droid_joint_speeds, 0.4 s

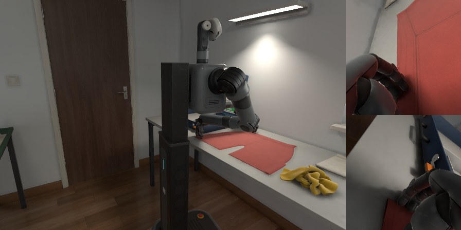R joints 41 -3 -97 91 21 -50 31, 205 291 17, -1 0 -100, 8 100 0, 44, tips 16 17 124, 26 77 125, 6 78 124, -15 76 121. L joints 35 18 2 55 52 -74 -68, 648 263 17, 1 -2 -100, -49 87 -2, 42, tips 17 -19 123, 26 -77 125, 6 -77 124, -15 -76 121. Torso joints 731. Base. Camera -474 -986 561, 33 91 -26, 94 -34 0

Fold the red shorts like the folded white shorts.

[-0.01, 0.03, -0.01, 0.03, -0.02, 0.00, 0.01, 1.00, 0.004, 0.054, -0.019, -0.004, -0.039, -0.009, 0.000, -0.028, -0.006, 0.001, -0.016, 0.000, 0.01, -0.01, -0.01, -0.01, -0.01, 0.01, 0.01, 1.00, 0.005, -0.052, -0.015, -0.003, 0.040, -0.008, 0.000, 0.030, -0.004, 0.001, 0.017, 0.000, 0.000, 0.000, 0.000, 0.000]
